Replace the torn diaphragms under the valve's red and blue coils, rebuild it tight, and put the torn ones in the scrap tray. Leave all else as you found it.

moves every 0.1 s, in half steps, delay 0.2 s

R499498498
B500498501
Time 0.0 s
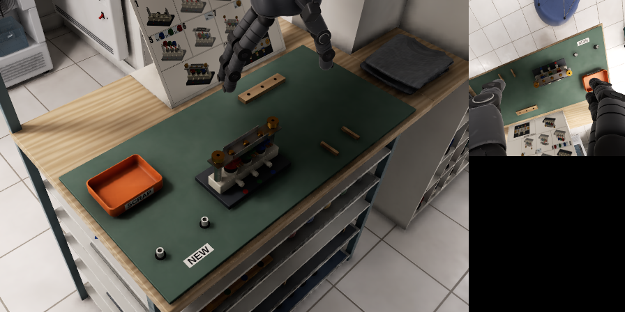C546 R527616412500600500405500467152t500408677i515590678m485590678e635525394

B500493505
B500487510
B500480515
B500473519
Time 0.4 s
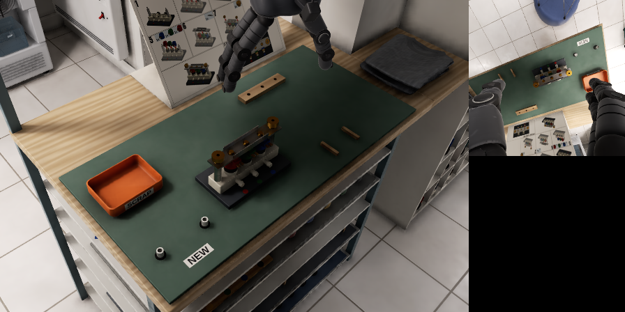C546 R527616412500600500406500467152t500408677i515590678m485590678e636525394

B501467524
B501462528
B501456532
B501451536
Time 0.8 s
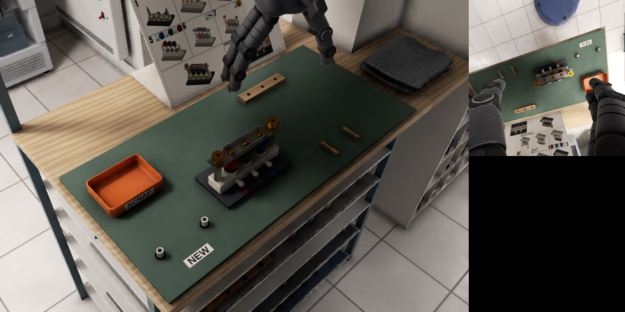C546 R529616414500600500408500461152t500408677i515590678m485590678e638525402

B502448538
B502445540
B502443541
B502441543
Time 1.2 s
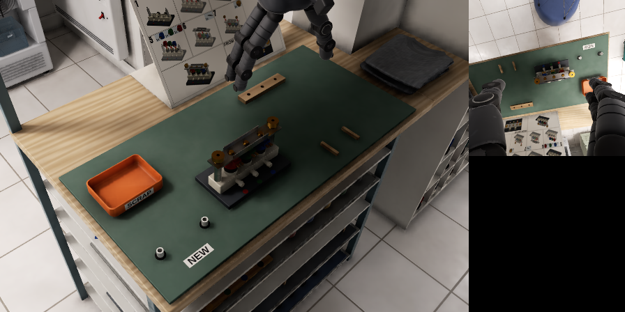C546 R530616417500600500413500451152t500408677i515590678m485590678e639525415

B502441543
B502441543
B501443542
B501444541
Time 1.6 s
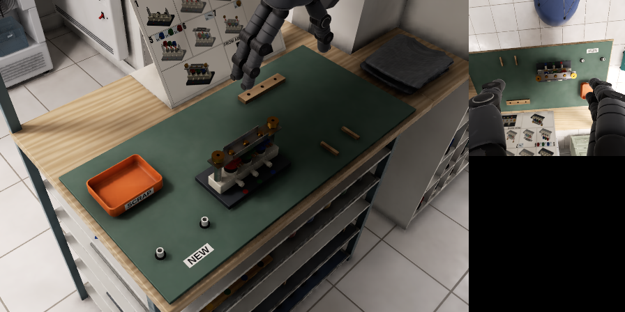C546 R532616420500600500419500441152t500408677i515590678m485590678e640525432

B502447538
B502451535
B501456532
B501460529
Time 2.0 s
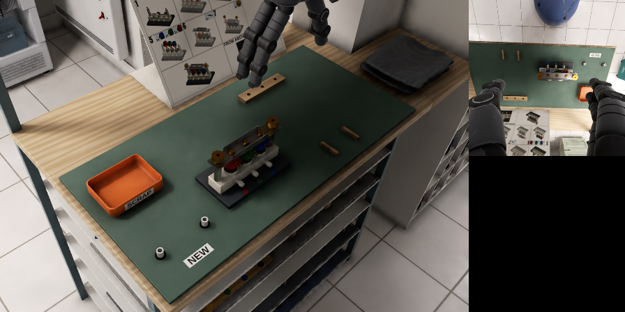C546 R533616423500600500427500432152t500408677i515590678m485590678e638525448

B501466525
B500472520
B500479515
B500486511
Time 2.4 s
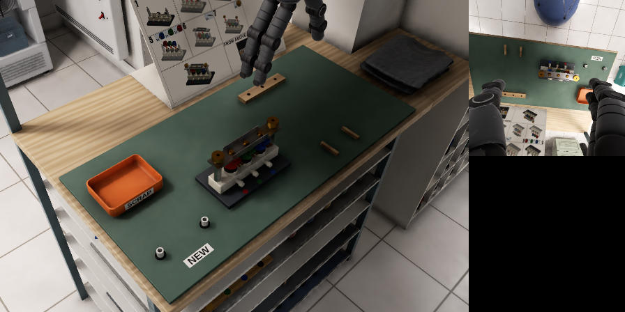C546 R533616426500600500433500426152t500408677i515590678m485590678e636525460

B500493506
hold
hold
hold
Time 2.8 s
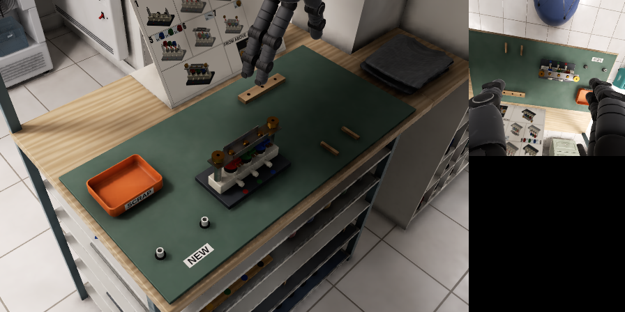C546 R533616426500600500435500424152t500408677i515590678m485590678e635525464

hold
R501510501500514500500t500505500i500495500m500495500e506498500
R501524504500532500500t500512500i500488500m500488500e509488495
R501540507499552501500t500511500i500489500m500489500e513480491
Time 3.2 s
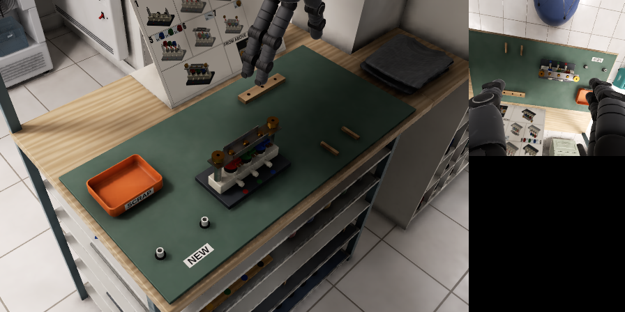C546 R533616426500600500434500425152t500408677i515590678m485590678e635525464

R500550511500568503500t500510499i500490499m500490499e517474486
R501560516500578503500t500507499i500490499m500490499e514480489
R502562517498580504500t500506500i500489500m500489500e508510512
R504564519500582506500t500506500i500488500m500488500e505542534
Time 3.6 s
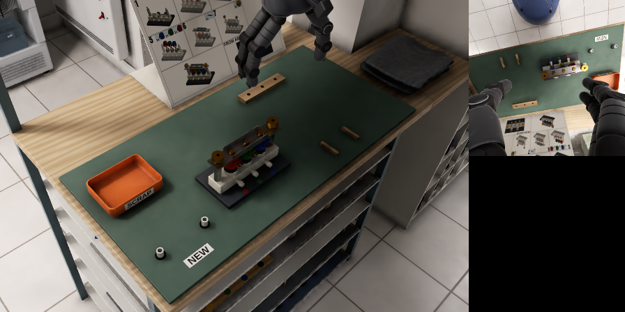C546 R533626429499600500409499458130t500422677i515575678m485575678e637520462

R504566519501582504500t500507500i500487500m500487500e499556540
R504562516500580503500t500508500i500488500m500488500e495554535
R501554513500574503500t500508500i500488500m500488500e493550531
R503542509503556503500t500508500i500488500m500488500e495540524
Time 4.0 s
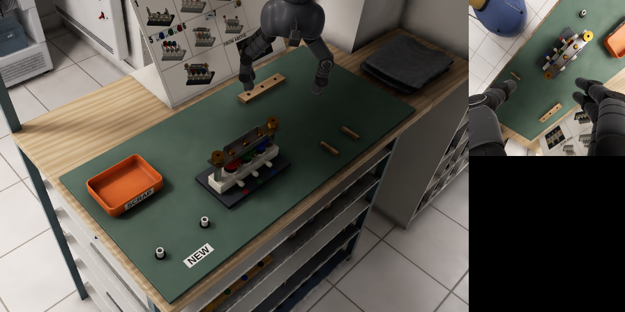C546 R533640433497600501401497517107t500431677i515560678m485560678e637525465

R501528504501538501500t500509500i500488500m500488500e495528515
R500512500501520501500t500509500i500488500m500488500
Rt500510500i500488500m500488500
Rt500509500i500488500m500488500
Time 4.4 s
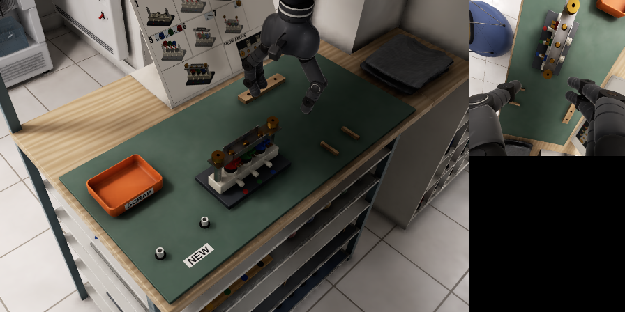C546 R534648436497600502414496550086t500439677i515548678m485548678e636533470

Rt500511500i500488500m500488500
Rt500512500i500488500m500488500
Rt500512500i500495500m500495500
Rt500512500i500495500m500495500
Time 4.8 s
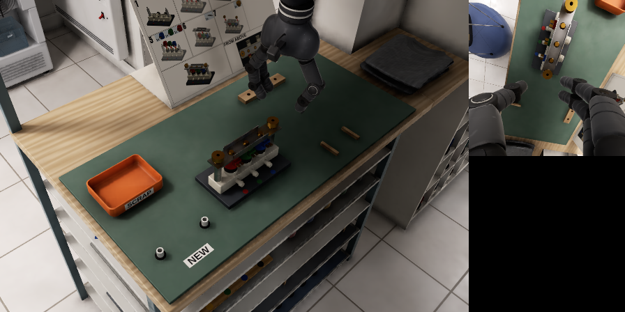C546 R534649436496600503415495553056t500453677i515532678m485532678e636533470

R500496494t500512500i500497500m500497500
Rt500508500i500499500m500499500
Rt500508498i500492498m500492498
R500496497t500503500i500499500m500499500
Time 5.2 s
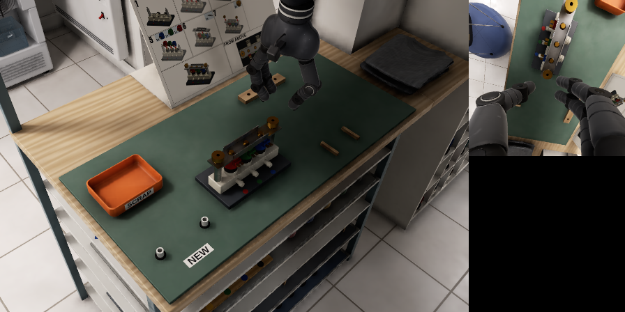C546 R534649436496600503415495553035t500468677i515526678m485526678e636533470

Rt500508498i500495499m500495499
R499490496500504500500t500501501i500502501m500502501
R496480493500510500500
R495490491500514500500t500498501
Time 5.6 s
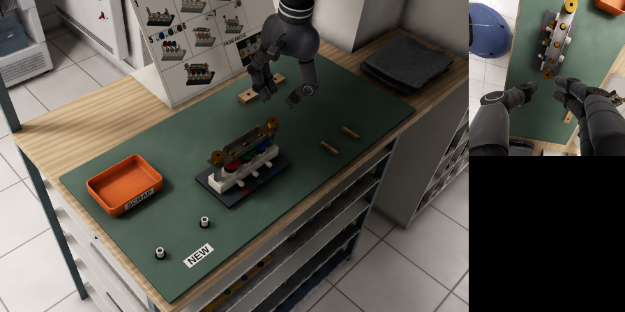C546 R534648436496600503415495553024t500475676i515522677m485522677e636533470

R493520490500516500500
R493546493500514500500i500501500m500501500
R496556496500510500500e480532511
R500544497
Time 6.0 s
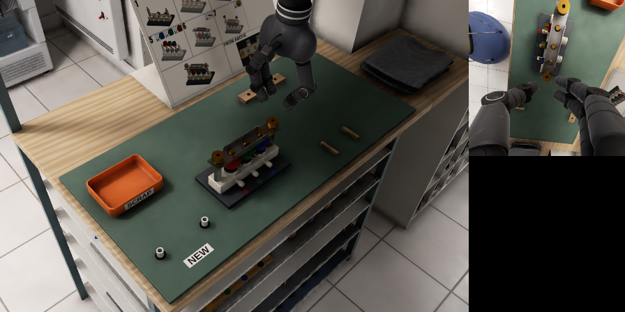C546 R532650434496600503421495561027t500474677i515524678m485524678e634534470

R502518496
hold
R502496496
hold
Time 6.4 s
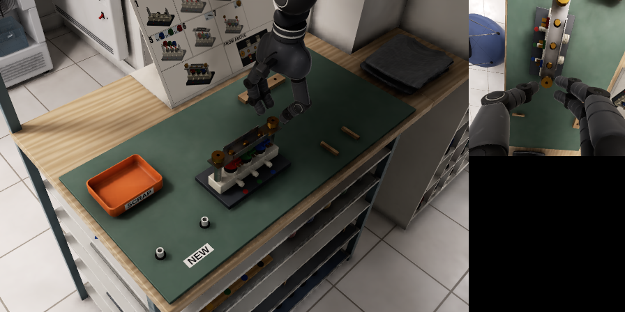C546 R532657434497600503423496564028t500474677i515524678m485524678e631538471

R500504497500498500500
R500516497500496500500
R500524497
R500530497
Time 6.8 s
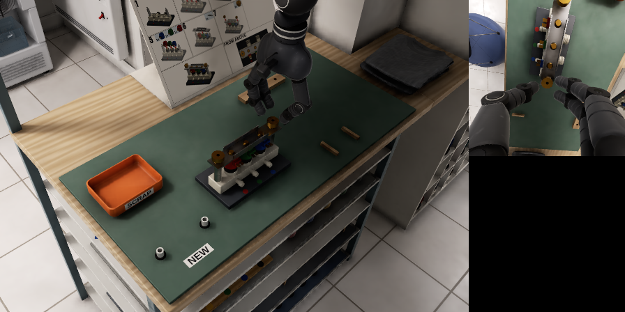C546 R532658434496600503422496563028t500474677i515524678m485524678e631538471

R500522497
R500512497
hold
hold
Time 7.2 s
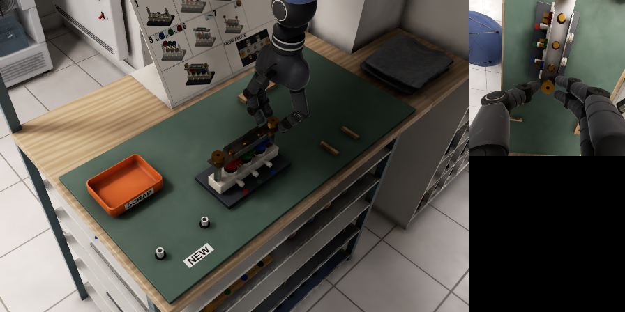C546 R532664434497600502422496562028t500474677i515524678m485524678e630542473

Rt500505500i500495500m500495500
R500496497
Rt500505500i500495500m500495500
Rt500505500i500495500m500495500
Rt500499500i500495500m500495500
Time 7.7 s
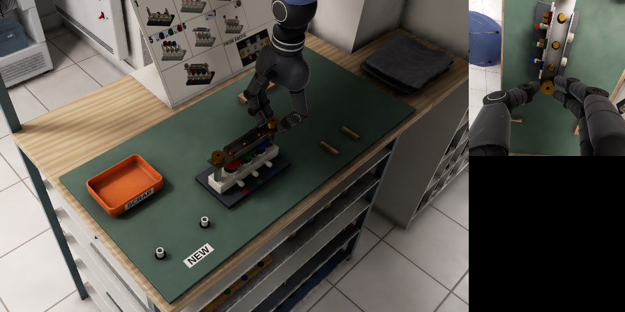C546 R532664434496600503422496562024t500476677i515522678m485522678e630542473

Rt500499500i500495500m500495500
Rt500505498i500497499m500498499
Rt500514495i500493497m500493497
R502498496t500521492i500488495m500488495
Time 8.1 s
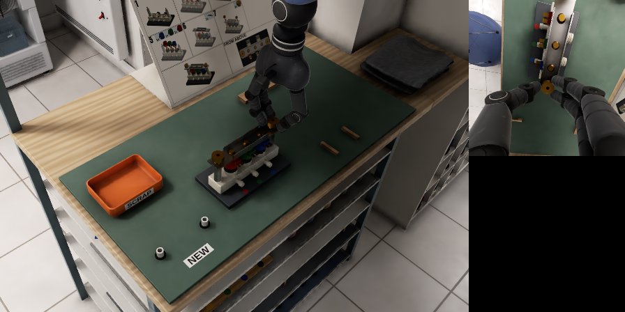C546 R532664434496600503422496562017t500477677i515517679m485517679e630542473

Rt500521491i500486494m500486494
Rm500486494
R499496499500492500500t500519492
R499496499500482500500
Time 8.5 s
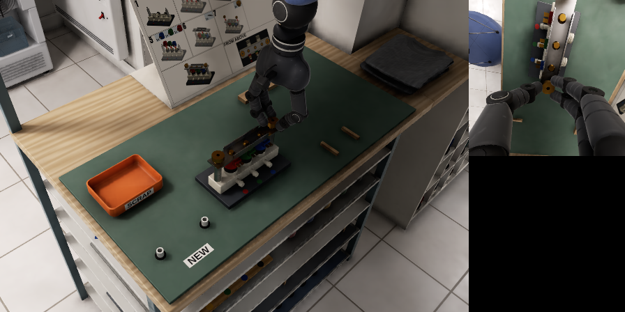C546 R532664434496600503422496562012t500481676i515516678m485516678e630542473

R499496499500468500500e503492497
R500496500500448500500
R500496500501428501500
R500496500501414501500e507488496
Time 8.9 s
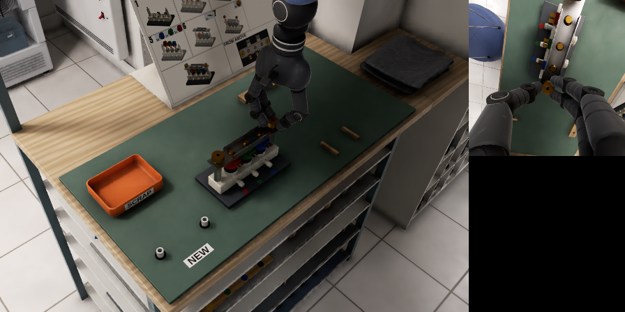C546 R532664434496600502415496552012t500481676i515515677m485516677e630542473

R500496500500406500500
R499496499500404500500e502482490
R497496500500404500500
R499496499500402500500e496482487
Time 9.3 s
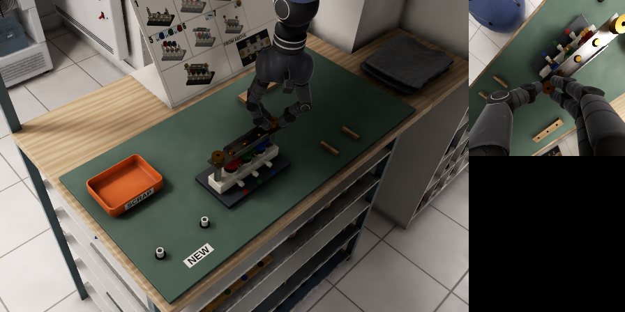C546 R532664434495600500400495496012t500481676i515515677m485516677e631538472

R497496500500402500500
R497496497500402500500e491480484
R497496497501402501500
R497496497501402501500e485476478
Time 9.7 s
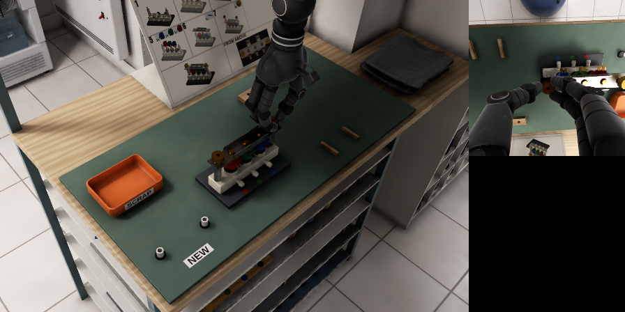C546 R532664435497600497427495432011t500481676i515515677m485516677e631534469

R497496497500400500500
R496496496500398500500e480472472
R497496497500398500500
R497496494500400500500e478470468
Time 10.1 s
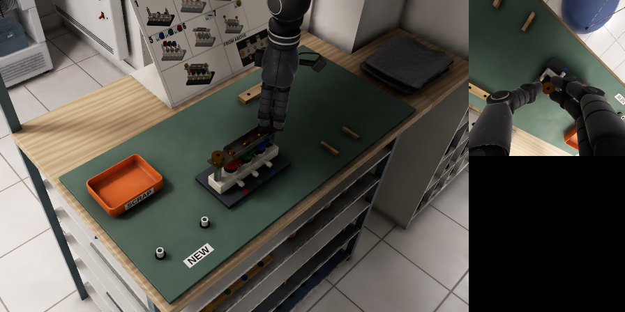C546 R532664435499600496481496402011t500482676i515515677m485516677e628529464

R497496494500400500500
R497494494500398500500e477470464
R497496494500396500500
R497494494501394501500e476466460
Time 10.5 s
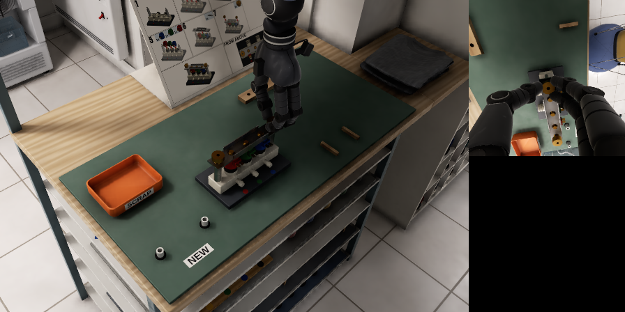C546 R531664435503600496559495420011t500482676i515515677m485516677e624522457

R499494493501394501500
R500496494500394500500e480468458
R500496494500396500500
R500494494500396500500e484470460
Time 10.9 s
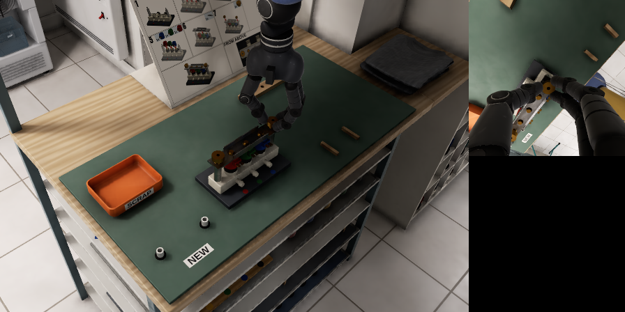C546 R531664435504600500598496483011t500482676i515516677m485516677e620514449

R500494494500394500500
R502496496500396500500
R502494496500398500500
R502494496500400500500e502490487
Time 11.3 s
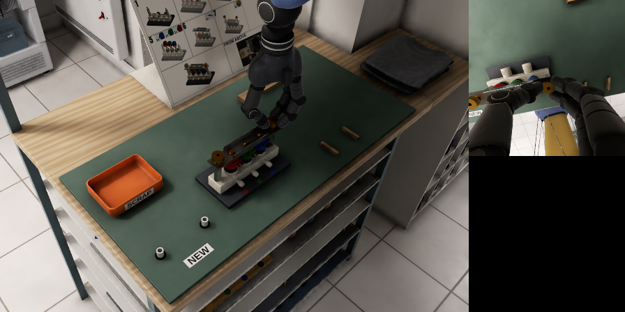C546 R531664434504600503583495556011t500482676i515516677m485516677e616508439

R501496499500400500500e507500502
R501494499500400500500e511502509
R501494499500402500500e510502510
R501496499500404500500t500517493e512502513
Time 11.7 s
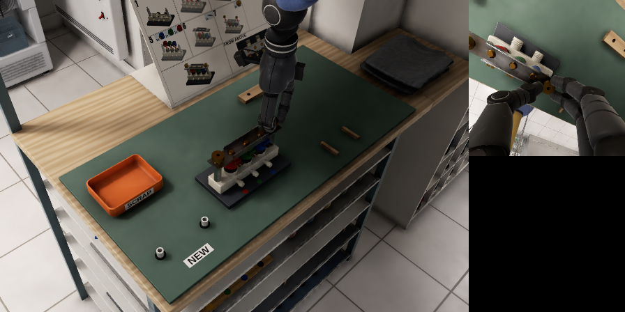C546 R531664434501600504523495597011t500482676i515516677m485516677e616504436

R500496500500422500500t500508497i500494498m500493498e512510522
R499496499500448500500t500499500i500501500m500501500e515520533
R499496499500474500500t500499500i500502500m500502500
R497496497500490500500t500498500i500503500m500503500e505512517
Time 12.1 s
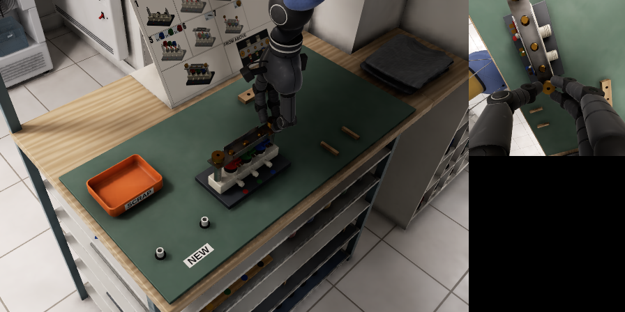C546 R532664434498600504458495591012t500482676i515516677m485516678e619505438

Rt500497500i500504500m500504500
Rt500496499i500506500m500506500
Rt500495499i500505500
Rt500497500i500504500
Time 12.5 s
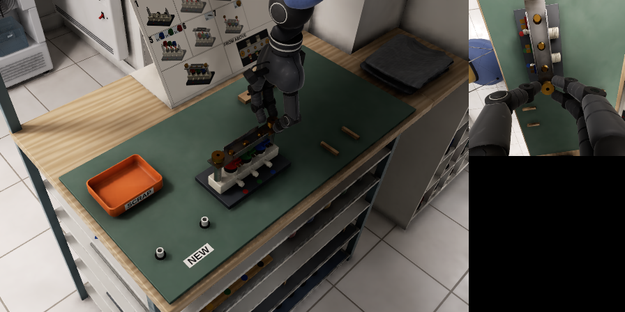C546 R532663434498600504447496585019t500478677i515519678m485520678e620507441

R503494497500502500500
R503486497500506500500e508510517
R500484497500524500500e516534546
R497490497500552500500e519574584
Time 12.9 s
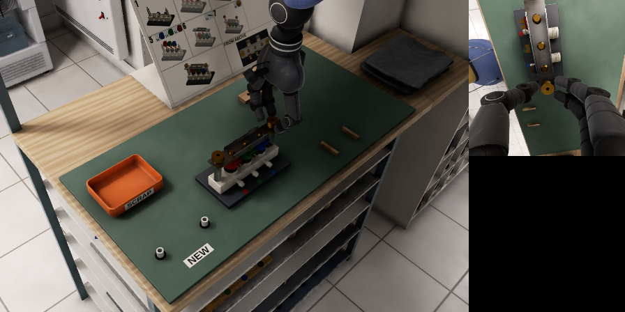C546 R532663434498600504447496585028t500474676i515524678m485524678e621507441

R499496499500578500500e513586587
R499498499500594500500
R496496496501602499500
R497496494501602499500
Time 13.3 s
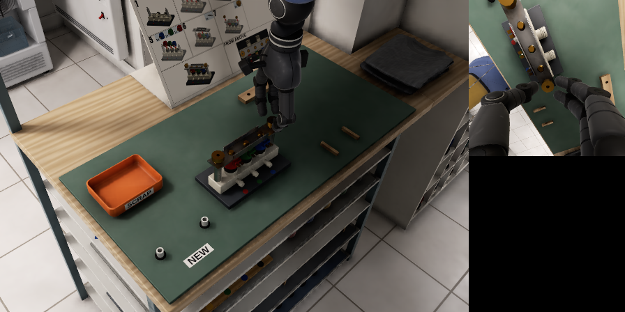C546 R532661434499600504479496598028t500474676i515524678m485524678e625518454

R499498496501602499500
R500500500500602500500e494532520
R497498500500602500500
R499498499500602500500
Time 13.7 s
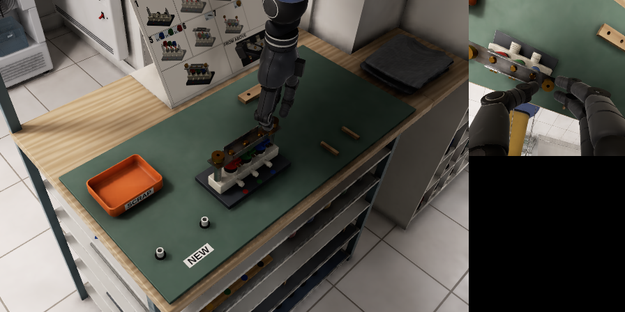C546 R531661434502600504550496586028t500474676i515524678m485524678e624525460

R499498499501602499500
R500498500501602499500e501532521
R500496500500602500500
R501498499500600500500
